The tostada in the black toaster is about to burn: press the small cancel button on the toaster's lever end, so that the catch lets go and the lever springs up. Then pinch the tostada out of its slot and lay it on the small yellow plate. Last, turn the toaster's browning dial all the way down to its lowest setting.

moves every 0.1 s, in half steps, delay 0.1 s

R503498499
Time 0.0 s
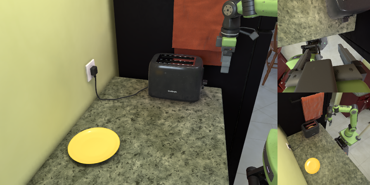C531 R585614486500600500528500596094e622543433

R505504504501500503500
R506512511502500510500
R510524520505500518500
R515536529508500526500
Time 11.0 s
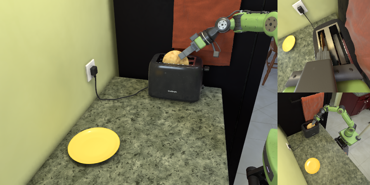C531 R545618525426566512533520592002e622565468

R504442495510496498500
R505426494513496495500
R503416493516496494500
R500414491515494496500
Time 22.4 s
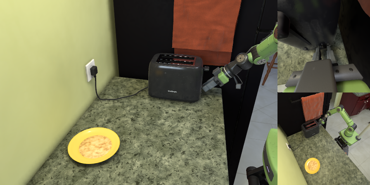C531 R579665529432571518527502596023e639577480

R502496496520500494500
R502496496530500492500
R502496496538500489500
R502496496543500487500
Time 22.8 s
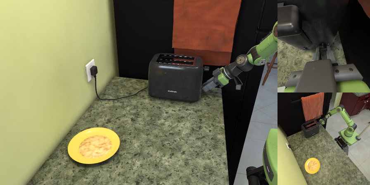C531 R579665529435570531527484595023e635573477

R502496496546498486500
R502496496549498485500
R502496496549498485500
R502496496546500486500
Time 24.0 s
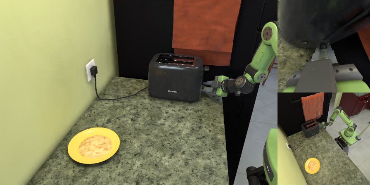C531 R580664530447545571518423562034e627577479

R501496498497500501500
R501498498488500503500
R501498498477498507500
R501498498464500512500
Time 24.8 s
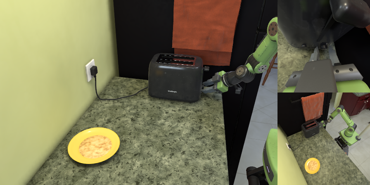C531 R579664529440564547525459588034e632571476

R499498493446498517500
R501498494457498513500
R503498495468500507466
R502498496483500503500
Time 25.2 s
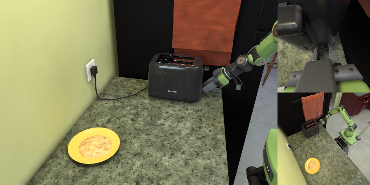C531 R579664529433571522527497596034e637576479

hold
hold
hold
hold
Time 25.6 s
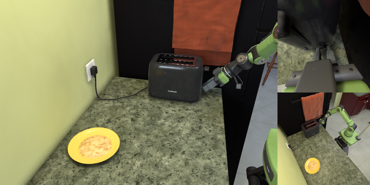C531 R580664529432571519528501596023e638577479

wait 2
R500498496509498500500
R499498497520498496500
R499498497528498491500e487478485
R499498497536500488500
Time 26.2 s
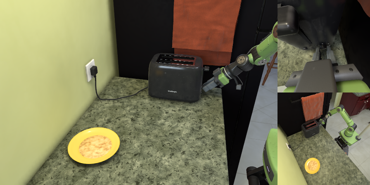C531 R580664529433570525527491596023e637575479

R498498499545500488500
R498498499551500486500
R498496499550500483500
R499496497550500483500
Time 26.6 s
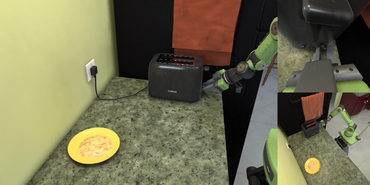C531 R580664530441562552524452584023e631571475

R499496497546498486500
R499496497541498488500
R499496497533498491500
R499498497525500494512
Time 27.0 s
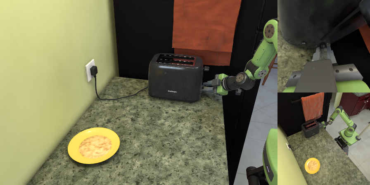C531 R580664530446549568519428567023e628574477

R499498497512500497500
hold
hold
hold
hold
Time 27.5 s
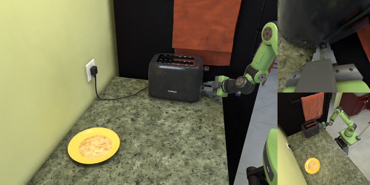C531 R580664530447545572517423561022e627577479

hold
hold
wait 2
R501496498
R503496497
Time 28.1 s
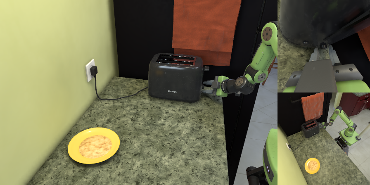C531 R580664530447545572517423561035e627577479

R512492492497500501500
R526486486492500503509
R535478481484500506500
R535474477474500508521
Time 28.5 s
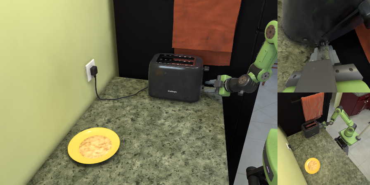C531 R584662527446548569519427566037e632573477

R529474476470500508500
R522476477467500509514
R518476480467500509500
R517478482470500508505
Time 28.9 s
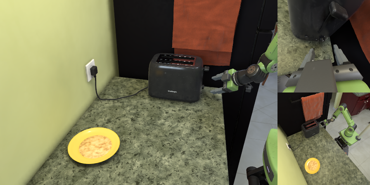C531 R589657523443558558523444579065e636566471

R513482486477500507500
R509486491485498504500
hold
R501496498499500502500
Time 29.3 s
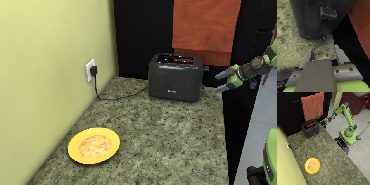C531 R591654521440564548524457587070e639561466

R501498498
R501498498500500500500
hold
hold
hold
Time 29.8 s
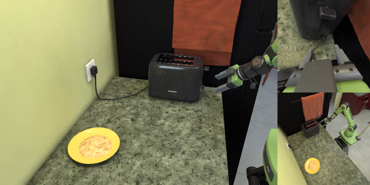C531 R591654521440564548524458587070e639561467

hold
hold
R500498500
hold
hold
hold
R503498499
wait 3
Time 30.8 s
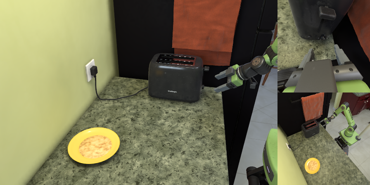C531 R591654521440564548524458587070e639561467

hold
hold
hold
hold
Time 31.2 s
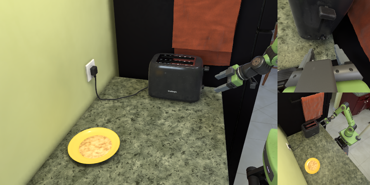C531 R591654521440564548524458587070e639561467

hold
hold
hold
hold
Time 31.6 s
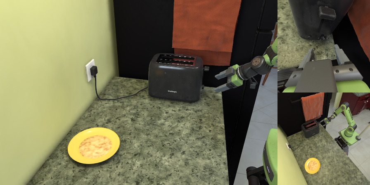C531 R591654521440564548524458587070e639561467

done
